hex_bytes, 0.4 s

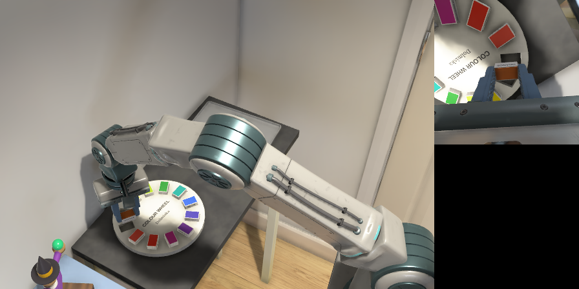R -207 1028 783, 1 100 1, -90 1 -43, 32. Base. Camera 1086, 0 72 70, 100 0 0

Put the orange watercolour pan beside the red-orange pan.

81B850817800800800BB7800800800
